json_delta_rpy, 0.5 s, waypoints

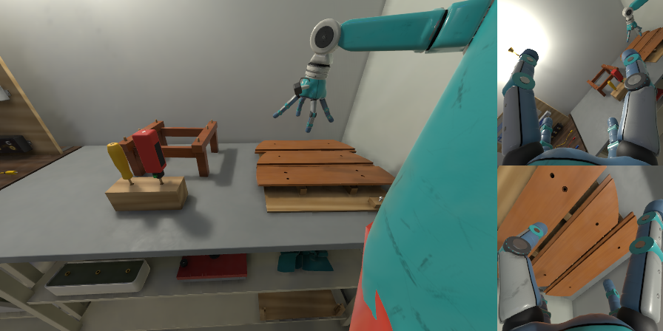R 357 -588 208, 14 -4 -99, 66 -74 12, 108, tips 0 -61 123, 93 0 112, 0 61 123, -92 0 112. L 450 346 579, 34 -94 -7, -94 -34 5, 126, tips 0 73 123, 73 0 123, 0 -73 123, -73 0 123. Base. Head -49 31. Camera 135 -67 365, 56 -64 -52, -75 -66 0

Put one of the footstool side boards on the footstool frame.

{"right": {"position": {"x": -28.1, "y": -62.8, "z": -119.1}, "rotation": {"roll": 0.1, "pitch": 5.8, "yaw": -0.2}, "thumb": {"thumb_x": 0.0, "thumb_y": -0.6, "thumb_z": -0.4}, "index": {"index_x": 4.0, "index_y": 0.0, "index_z": -3.7}, "middle": {"middle_x": 0.0, "middle_y": 0.1, "middle_z": -0.1}, "ring": {"ring_x": -3.6, "ring_y": 0.0, "ring_z": -3.5}}, "left": {"position": {"x": 0.3, "y": 0.1, "z": -0.2}}, "base": {"forward": -0.2, "left": 0.0, "turn_left": 0.0}}
